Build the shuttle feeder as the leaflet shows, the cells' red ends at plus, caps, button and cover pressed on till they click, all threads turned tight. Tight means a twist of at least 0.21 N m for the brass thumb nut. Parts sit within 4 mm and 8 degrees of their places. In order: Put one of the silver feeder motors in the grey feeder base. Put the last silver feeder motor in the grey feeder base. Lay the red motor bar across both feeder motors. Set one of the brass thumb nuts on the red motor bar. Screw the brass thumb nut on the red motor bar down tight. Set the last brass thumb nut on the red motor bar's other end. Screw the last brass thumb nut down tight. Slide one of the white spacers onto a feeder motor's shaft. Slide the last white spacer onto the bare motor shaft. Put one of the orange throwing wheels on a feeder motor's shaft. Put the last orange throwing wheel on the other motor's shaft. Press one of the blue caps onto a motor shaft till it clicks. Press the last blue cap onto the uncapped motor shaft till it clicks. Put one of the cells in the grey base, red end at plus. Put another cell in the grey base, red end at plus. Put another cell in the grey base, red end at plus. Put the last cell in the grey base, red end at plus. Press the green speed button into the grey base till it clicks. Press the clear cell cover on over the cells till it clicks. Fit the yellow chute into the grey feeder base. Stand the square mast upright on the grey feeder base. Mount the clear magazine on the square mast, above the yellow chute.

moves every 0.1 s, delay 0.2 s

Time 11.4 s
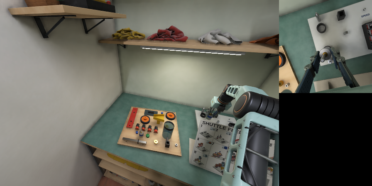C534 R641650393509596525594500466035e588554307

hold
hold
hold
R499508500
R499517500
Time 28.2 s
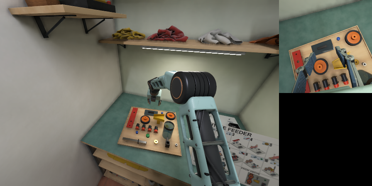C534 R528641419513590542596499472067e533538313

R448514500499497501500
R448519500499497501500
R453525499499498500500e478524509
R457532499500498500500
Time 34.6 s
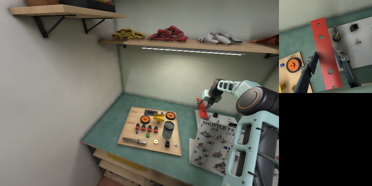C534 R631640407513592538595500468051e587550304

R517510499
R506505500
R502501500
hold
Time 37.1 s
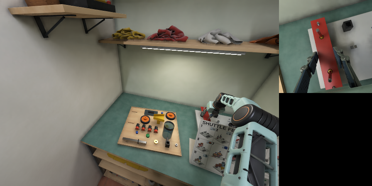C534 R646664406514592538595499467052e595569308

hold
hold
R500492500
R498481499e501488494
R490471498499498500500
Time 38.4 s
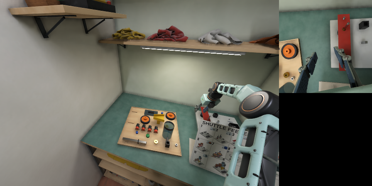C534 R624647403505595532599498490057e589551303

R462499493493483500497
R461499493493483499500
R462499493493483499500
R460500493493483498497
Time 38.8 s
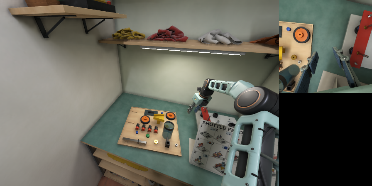C534 R604645400497598520598499519048e585549305

R460501493493483497500
R457502493493483497500
R454503493493484497500
R451505492495486497500
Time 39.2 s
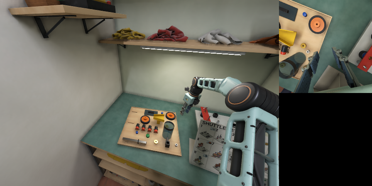C534 R587645397497600509590499544045e578547308

R450508492496488498500e481497507
R459517493497493499500e487503507
R471527495
R486532498500500500500
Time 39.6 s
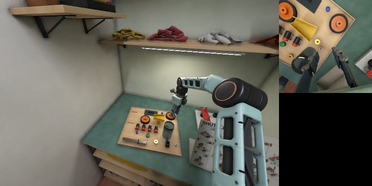C534 R566647394500600501578500563045e569545311

R496532500
R501532500
R500530500
R500525500
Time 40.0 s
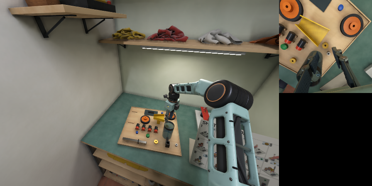C534 R558660392501600500577500564045e567549315

R500518500
R500509501
R500503500
hold
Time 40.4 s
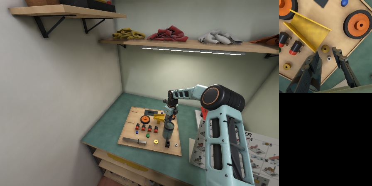C534 R558671392500600500577500564045e567555318

hold
R500506500
R500512500
R500516501
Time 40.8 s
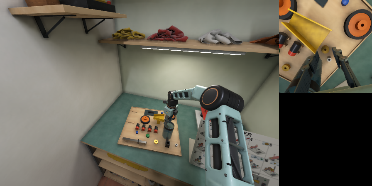C534 R558672392500600500577500564045e567555319

R500517500
R500514499
R500508500
hold
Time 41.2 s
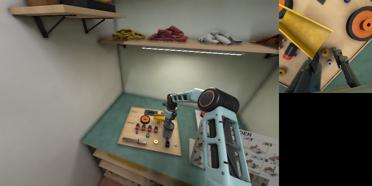C534 R558679392500600500577500564045e567559320

R500501500
R500500500500500500460
R500500500500500500460
R500500500500500500460
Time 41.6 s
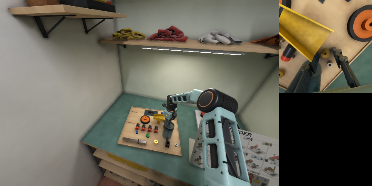C534 R558680392500600500577500564045e567560321

R500500500500500500466
hold
hold
hold
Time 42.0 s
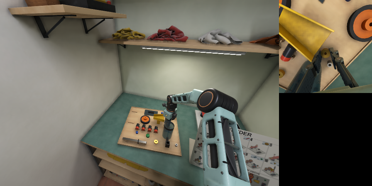C534 R558680392500600500577500564028e567560321

hold
R500492500
R499483500
R499473500
R500465500
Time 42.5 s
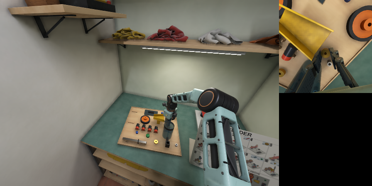C534 R558678392500600500577500564028e567559320

R501461500
R501460500
R500461500
R500460500e501484489
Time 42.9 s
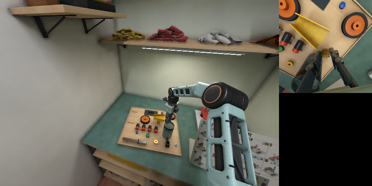C534 R558665392501600500577499564028e567551317

R499462500
R500465500
R500473500
R500482501
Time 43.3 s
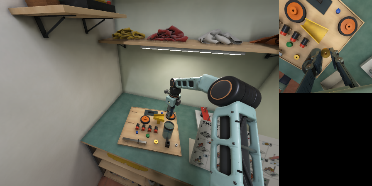C534 R558646393501600500577499564028e566544312

R500493500
hold
R500500500
hold
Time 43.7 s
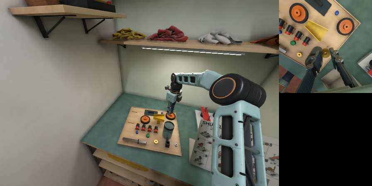C534 R558639393500600500577500564028e566541310

R500500500
B500495500
B500487500
B501479500
B501475500
B501477500
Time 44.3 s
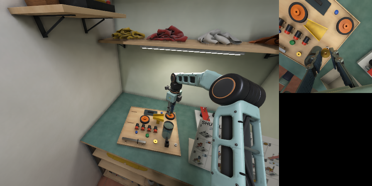C534 R558639392501600500577500564028e567541309

B500485500
B500493500
hold
B500500500
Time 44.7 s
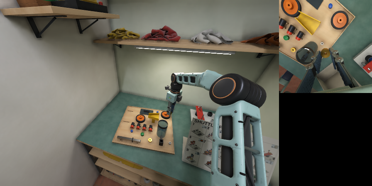C534 R558640393500600500577500564028e565541310

B500499500
B500497500
B500495500
B500494500
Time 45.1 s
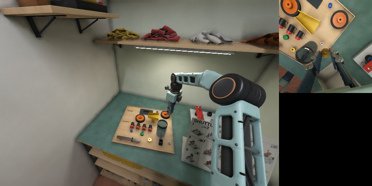C534 R558639393501600500577500564028e566541310

B500493500
B501493500
B501492500
B500491500
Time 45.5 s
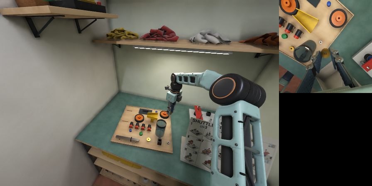C534 R558639393501600500577500564028e566541310

B500491500
B500491500
B500490500
B500489500
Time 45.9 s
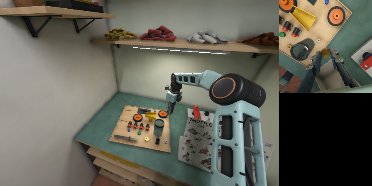C534 R558639393500600500577500564028e565541310

B501489500
B501490500
B500490500
B500490500
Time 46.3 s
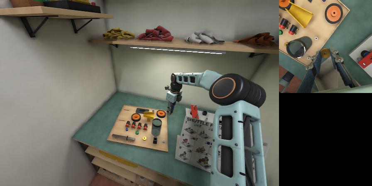C534 R558639393500600500577500564028e566541310

B500489500
B500490500
B500490500
B501491501
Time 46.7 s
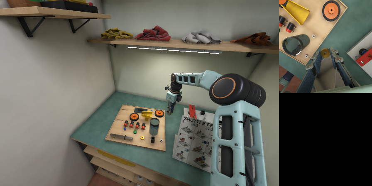C534 R558639393500600500577500564028e566541310

B501492501
B500492500
B500493499
B500494500
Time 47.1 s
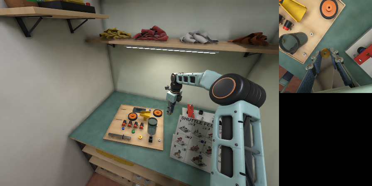C534 R558640393500600500577500564028e565541310

B500495500
B500495500
B500496500
hold
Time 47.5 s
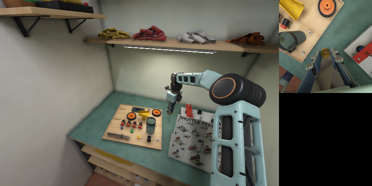C534 R558640392500600500577500564028e566541310

B500499500
hold
hold
B500499500
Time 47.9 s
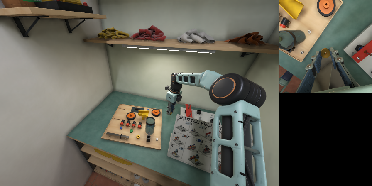C534 R558639393500600500577500564028e566541310

hold
B500498500
B500498500
B500497500
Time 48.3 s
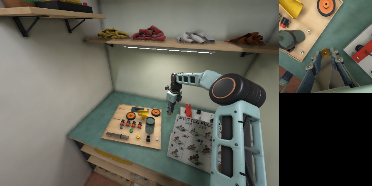C534 R558639393500600500577500564028e565541310

B501497500
B501496500
B500496500
B500496500
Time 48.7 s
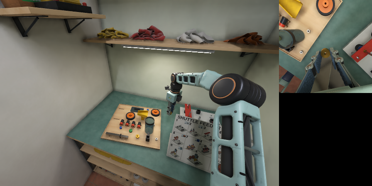C534 R558639393500600500577500564028e566541310

B500496500
B500495500
B500495500
B500495500
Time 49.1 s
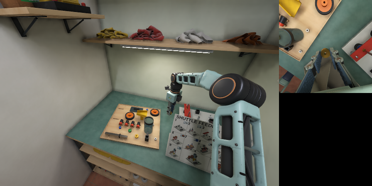C534 R558639393500600500577500564028e566541310

B500495500
B500495500
B500494500
B500508500
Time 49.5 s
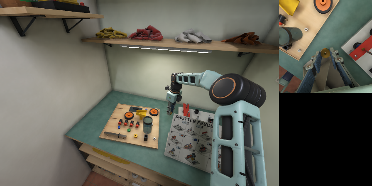C534 R559639392501600500577500564028e566541310

B500516500
hold
hold
hold
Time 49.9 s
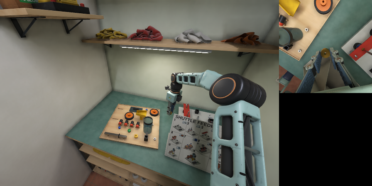C534 R558639393500600500577500564028e565541310

hold
hold
hold
hold
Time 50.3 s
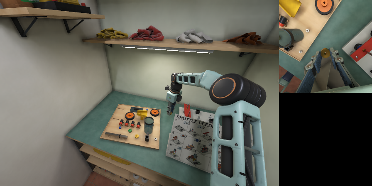C534 R558640393500600500577500564028e566541310

hold
R500500500
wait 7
B500503500
B500505500
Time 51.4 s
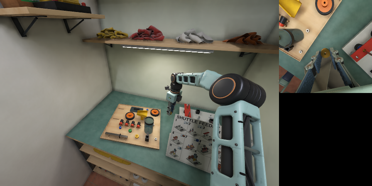C534 R558640393500600500577500564028e566541310

B500506500
hold
R504497500 B500498500
R509492500
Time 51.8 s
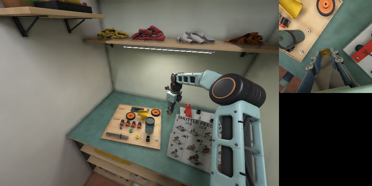C534 R558640392501600500577500564028e566541310

R519490500
R530492502
R540496502
R547499502
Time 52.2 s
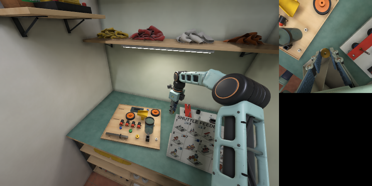C534 R562637393500600500577500564028e567540309

R549502502
R549506502
R546512502
R542520502
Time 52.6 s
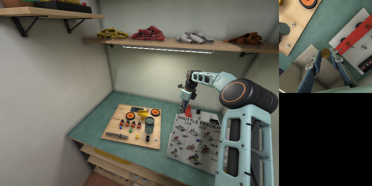C534 R584636393500600500577500564028e574545309

R534528501
R522533501
R511531501
R504522501
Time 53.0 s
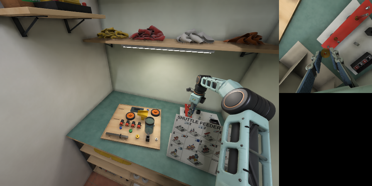C534 R601646394500600499577501564028e581554311

R501512500
R500504500
hold
hold
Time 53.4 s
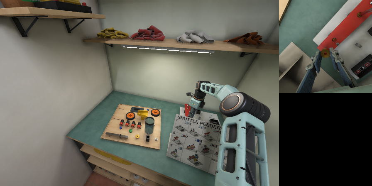C534 R603655394500600500577500564028e583559312

R500507500
R499514500
R499514500
R499510500
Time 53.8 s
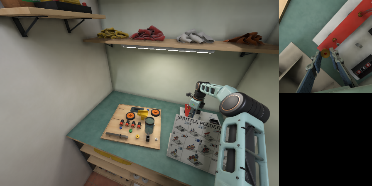C534 R603656394501600500577500564028e583559313

R500507500
R500506500
hold
R500502500
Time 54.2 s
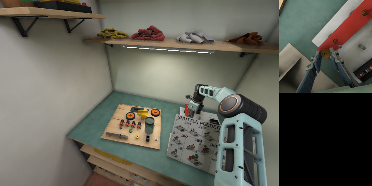C534 R603661394500600500577500564028e584561313

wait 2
R500502500500505500500
R500502500500511500500
R500502500500517500500
R500502500500521500500
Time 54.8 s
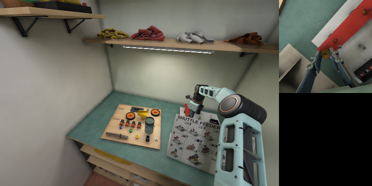C534 R603661394500600500578500562028e584562314

R500502500500518500500
R500502500500512500510
R500502500500507500500
hold
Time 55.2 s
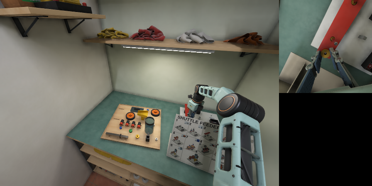C534 R603661394500600500592500540028e582561314

hold
R500499499
R503500493e506495494
R506500488
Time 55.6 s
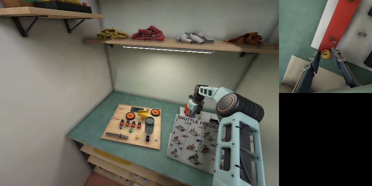C534 R603662394500600500594500534038e582561314

R508500492
R507500500
R502500509
R497500515
